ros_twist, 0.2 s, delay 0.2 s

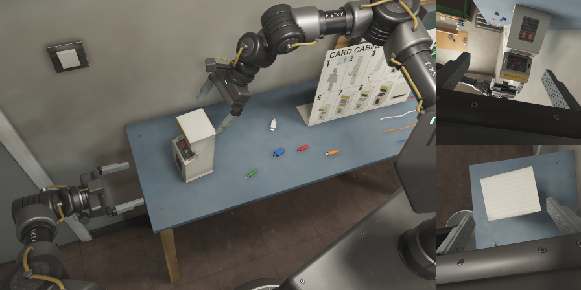R 577 -26 251, 8 53 -85, 99 -15 0, 110. L 576 229 119, -15 -97 -19, 99 -16 0, 110. Camera 111 332 979, 42 -36 -83, -58 -82 6

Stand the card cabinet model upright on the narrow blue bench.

right_twist: {linear: {x: -0.005, y: -0.005, z: 0.000}, angular: {x: 0.00, y: 0.00, z: 0.00}}
right_gripper: {position: 0.110}
left_twist: {linear: {x: 0.000, y: 0.000, z: 0.000}, angular: {x: 0.00, y: 0.00, z: 0.00}}
left_gripper: {position: 0.110}
